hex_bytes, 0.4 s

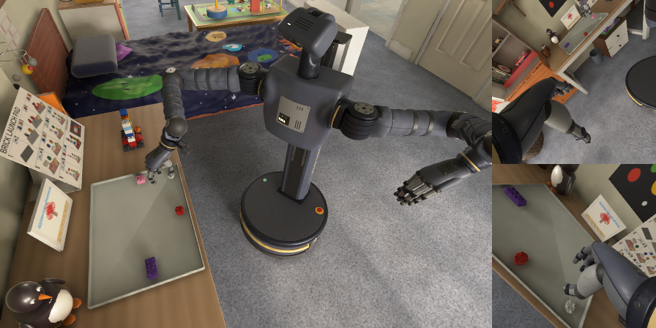R -308 797 647, 0 100 0, -82 0 -57, 31, tips 15 15 124, 15 79 125, 6 44 74, -10 40 66, -22 39 60. L 505 618 458, 0 100 0, 99 0 16, 96, tips 15 12 123, 21 -106 124, 4 -106 125, -13 -107 122, -28 -104 102. Base. Camera 902, 1 74 67, 100 -2 0

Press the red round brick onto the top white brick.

C698189427F980477CAC8800800800800800800800800800800800800800800800800800800800800800000800800800800800800800800800800800800800800800800800800
